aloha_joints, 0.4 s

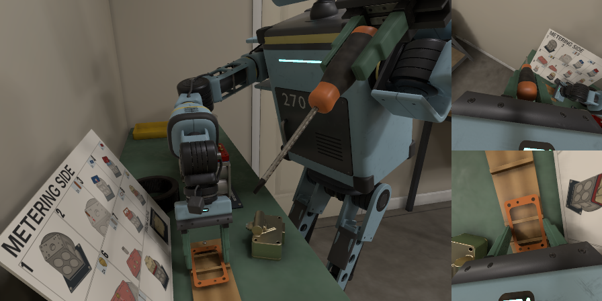R joints 93 -5 -99 63 -99 60 -1, 508 135 864, 10 28 -95, 94 -34 0, 65. L joints 136 80 -84 129 -100 83 50, 443 363 1253, 73 0 -68, 0 -100 0, 29. Torso joints 477. Base. Camera 719 565 1276, -49 -80 -35, -85 53 -3
[2.380, 1.402, -1.471, 2.258, -1.743, 1.447, 0.869, 0.26, 1.626, -0.087, -1.723, 1.091, -1.724, 1.040, -0.014, 0.59, 0.477, 0.000, 0.000, 0.000]

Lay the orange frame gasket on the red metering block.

[2.381, 1.403, -1.471, 2.259, -1.744, 1.447, 0.869, 0.10, 1.647, -0.079, -1.713, 1.115, -1.715, 1.058, -0.003, 0.57, 0.477, 0.000, 0.000, 0.000]
